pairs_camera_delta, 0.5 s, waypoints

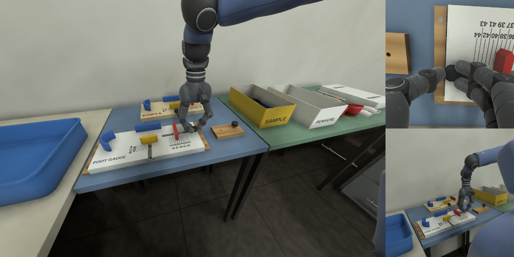R 9 -11 509, 0 81 59, -97 15 -20, 13, tips 0 -18 176, 15 17 177, -15 18 178. Base. Camera 335, 0 -81 -59

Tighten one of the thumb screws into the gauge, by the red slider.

position x=-1 y=+1 z=-3 rotation rx=+0.1 ry=+42.5 rz=+31.1 grip=-13 thumb thumb_x=+0 thumb_y=+19 thumb_z=-9 index index_x=+0 index_y=-13 index_z=-5 middle middle_x=+0 middle_y=-16 middle_z=-6 | base forward=+0 left=+0 turn_left=+0.0
